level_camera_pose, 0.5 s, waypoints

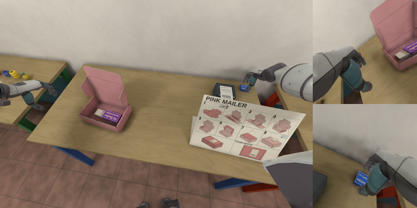R 650 708 679, 0 100 2, 31 -2 95, 70, tips 21 13 153, 30 103 154, 6 103 154. L -585 573 439, 3 100 8, -32 8 -94, 70, tips 22 -13 153, 29 -103 155, 6 -103 154. Base. Head -9 54. Camera 1532, 0 81 58, 100 0 0
R662677420500600502531498595070t500500500i500500500m500500500 L354643360503600508468508406070t500500500i500500500m500500500 B500500500 E500500

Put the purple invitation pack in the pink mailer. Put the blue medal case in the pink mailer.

R662683420500600502531498595069 L354643360503600508468508406071t499500500i501500500m500501500
